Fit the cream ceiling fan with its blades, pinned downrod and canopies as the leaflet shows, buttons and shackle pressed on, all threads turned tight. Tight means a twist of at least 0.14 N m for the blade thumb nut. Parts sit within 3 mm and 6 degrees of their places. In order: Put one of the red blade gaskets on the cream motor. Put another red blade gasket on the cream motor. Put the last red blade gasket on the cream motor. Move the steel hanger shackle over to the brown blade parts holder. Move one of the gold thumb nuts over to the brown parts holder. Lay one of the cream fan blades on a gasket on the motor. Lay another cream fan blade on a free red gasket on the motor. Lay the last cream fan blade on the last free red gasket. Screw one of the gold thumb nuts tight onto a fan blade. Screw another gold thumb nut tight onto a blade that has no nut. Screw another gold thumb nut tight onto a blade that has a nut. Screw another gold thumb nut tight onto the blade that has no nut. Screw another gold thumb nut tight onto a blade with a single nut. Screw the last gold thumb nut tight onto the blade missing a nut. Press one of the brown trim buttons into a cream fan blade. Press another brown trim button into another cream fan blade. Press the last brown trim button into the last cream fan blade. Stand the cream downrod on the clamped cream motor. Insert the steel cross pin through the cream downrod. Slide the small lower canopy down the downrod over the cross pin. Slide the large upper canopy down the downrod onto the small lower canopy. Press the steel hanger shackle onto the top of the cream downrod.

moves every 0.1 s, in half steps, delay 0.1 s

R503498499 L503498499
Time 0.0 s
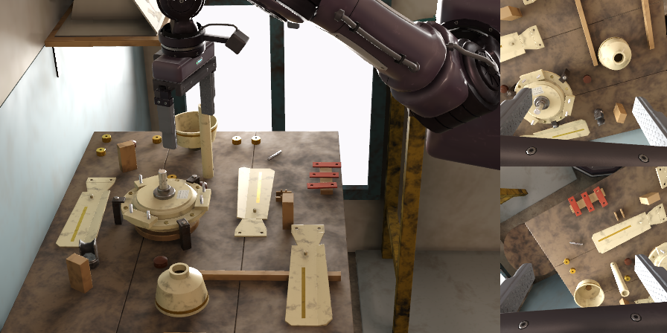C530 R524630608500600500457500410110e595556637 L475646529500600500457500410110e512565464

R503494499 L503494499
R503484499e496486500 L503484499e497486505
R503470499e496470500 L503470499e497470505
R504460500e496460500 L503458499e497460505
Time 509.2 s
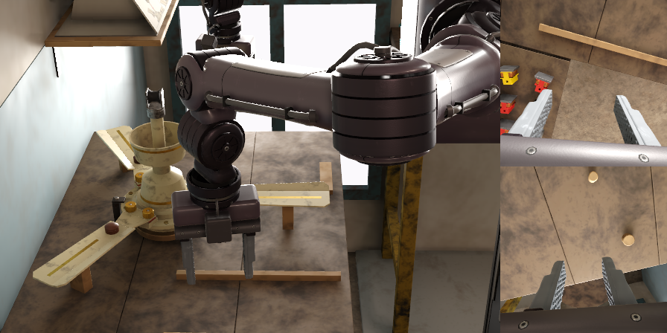C530 R486681629500600500403500523039e548586659 L487673471500600500599500512068e532583417

hold
hold
hold
hold
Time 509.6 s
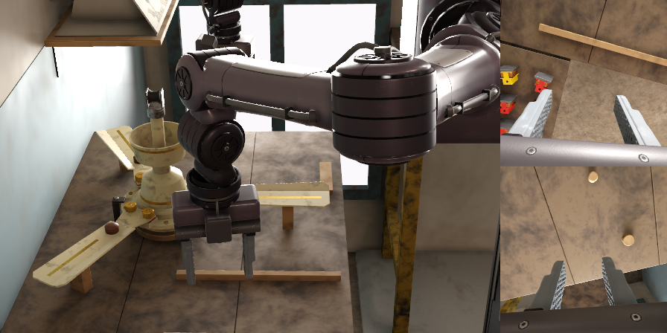C530 R486681629500600500403500523039e548586659 L487673471500600500599500512068e532583417

done
